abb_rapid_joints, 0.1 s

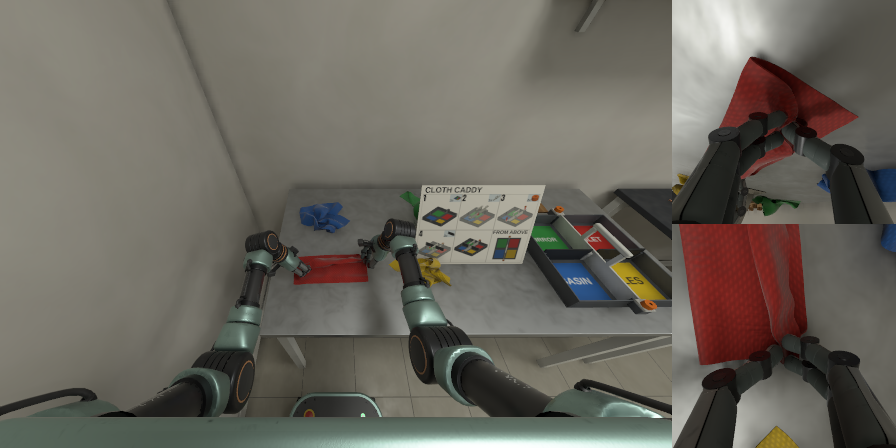R joints 24 -7 69 11 -80 1, 593 -113 828, 20 30 -93, 98 -2 20, 0, tips 0 -9 145, 12 6 147, -12 7 146. L joints 16 -4 79 19 -82 -145, 554 116 828, 21 -39 -90, 82 56 -5, 0, tips 0 7 144, 12 -6 147, -12 -7 145. Torso joints 792. Base. Head 0 49. Camera 132 0 1551, 66 0 -75, 0 -100 0
T_ROB_R: MoveAbsJ [23.9,-6.7,68.8,11.2,-80.2,0.9], vmax, fine, tool0;
T_ROB_R: g_MoveTo 0.0;
T_ROB_R: Set_thumb [0.0,-9.4,145.5];
T_ROB_R: Set_index [11.5,6.0,146.6];
T_ROB_R: Set_middle [-11.5,6.8,145.5];
T_ROB_L: MoveAbsJ [15.8,-4.3,79.2,18.7,-82.3,-144.7], vmax, fine, tool0;
T_ROB_L: g_MoveTo 0.0;
T_ROB_L: Set_thumb [0.0,6.7,144.5];
T_ROB_L: Set_index [11.5,-6.1,146.8];
T_ROB_L: Set_middle [-11.5,-7.0,145.2];
Set_torso [791.8];
Set_base [0.0,0.0,0.0];
Set_head [0.0,48.6];

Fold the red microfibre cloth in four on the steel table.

T_ROB_R: g_MoveTo 24.0;
T_ROB_R: Set_thumb [0.0,-22.4,145.5];
T_ROB_R: Set_index [11.5,21.0,146.6];
T_ROB_R: Set_middle [-11.5,20.8,146.5];
T_ROB_L: g_MoveTo 34.0;
T_ROB_L: Set_thumb [0.0,27.8,145.5];
T_ROB_L: Set_index [11.5,-26.1,146.8];
T_ROB_L: Set_middle [-11.5,-26.0,147.1];
Set_base [-0.1,0.0,0.0];
